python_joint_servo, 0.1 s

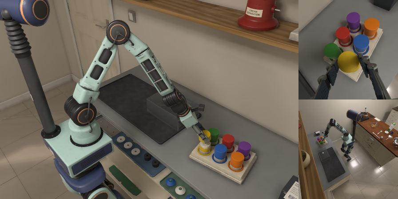R joints 5 32 -35 124 -68 -16 77, 478 -315 965, 45 -32 -83, -59 -81 -1, 56. Torso joints 411. Base. Camera -310 -869 1865, 52 62 -59, 75 -66 -5
arm.servo_j([0.084, 0.563, -0.613, 2.167, -1.182, -0.283, 1.352])
arm.gripper.move(0.056)
torso.move(0.411)
base.move(0.000, 0.000, 0.000)

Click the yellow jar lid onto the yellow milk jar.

arm.servo_j([0.076, 0.564, -0.619, 2.169, -1.167, -0.284, 1.344])
arm.gripper.move(0.047)
